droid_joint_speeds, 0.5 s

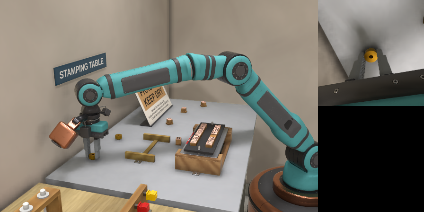R joints -21 40 59 0 81 -51, 965 342 20, 0 1 -100, -95 31 0, 26. Camera 714 1428 527, 1 -96 -29, -100 -1 -1

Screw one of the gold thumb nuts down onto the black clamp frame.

[-0.03, -0.10, -0.01, 0.00, 0.12, -0.21, 0.83]
